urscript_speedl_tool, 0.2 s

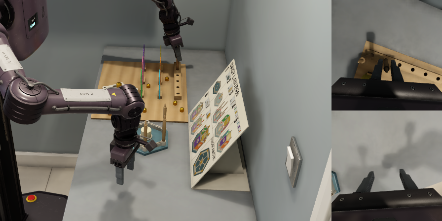R -81 1028 1148, -1 100 0, -37 0 -93, 64. L 100 1030 1925, 25 97 6, 25 0 -97, 20. Base. Camera 1123, 2 57 82, 100 -4 0

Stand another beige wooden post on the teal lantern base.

speedl(in_tool([0.000, 0.000, 0.000, 0.00, 0.00, 0.00]), a=5) # right
rq_move(108) # right
speedl(in_tool([0.000, 0.000, 0.000, 0.00, 0.00, 0.00]), a=5) # left
rq_move(255) # left
set_base([0.000, 0.000, 0.00])
